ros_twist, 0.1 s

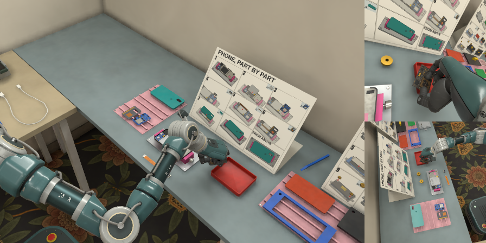R 574 -470 876, 4 0 -100, 79 -61 3, 10, tips 17 29 106, 18 64 108, 7 45 63, -10 42 56, -22 41 51. Base. Camera -52 -857 1798, 54 46 -71, 65 -76 0

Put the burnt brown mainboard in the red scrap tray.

twist: {linear: {x: 0.040, y: -0.144, z: -0.035}, angular: {x: 0.02, y: 0.01, z: -0.74}}
gripper: {position: 0.000}
thumb: {thumb_x: 0.000, thumb_y: 0.000, thumb_z: 0.000}
index: {index_x: 0.000, index_y: 0.000, index_z: 0.000}
middle: {middle_x: 0.000, middle_y: 0.000, middle_z: 0.000}
ring: {ring_x: 0.000, ring_y: 0.000, ring_z: 0.000}
little: {little_x: 0.000, little_y: 0.000, little_z: 0.000}
cmd_vel: {linear: {x: 0.000, y: 0.000}, angular: {z: 0.00}}
